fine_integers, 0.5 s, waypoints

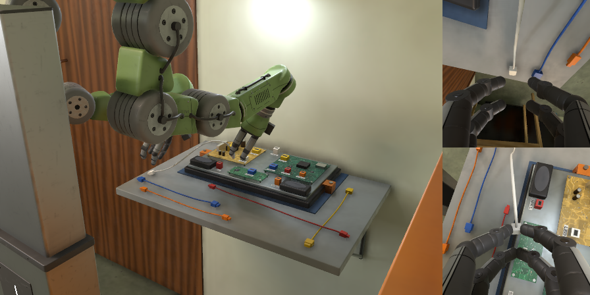R 482 -122 119, -13 42 -90, 95 31 1, 8, tips 18 -11 146, 18 13 146, -18 5 145, -18 -5 145. L 389 152 74, -14 39 -91, -95 -32 0, 29, tips 18 23 147, 18 -23 146, -18 -23 146, -18 23 146. Base. Camera -490 -776 618, 74 55 -38, 59 -81 0
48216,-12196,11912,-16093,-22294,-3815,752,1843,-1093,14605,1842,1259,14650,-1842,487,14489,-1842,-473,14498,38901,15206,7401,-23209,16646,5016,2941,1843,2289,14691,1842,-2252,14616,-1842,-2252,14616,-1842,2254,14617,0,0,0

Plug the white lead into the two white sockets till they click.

48220,-12201,11904,-16100,-22292,-3807,0,1843,1022,13499,1842,-1947,12746,-1842,-2222,12780,-1842,2237,12789,39055,17289,2477,-21540,17435,5474,2931,1843,2290,14696,1842,-2195,14679,-1842,-2195,14679,-1842,2195,14679,4,-8,1
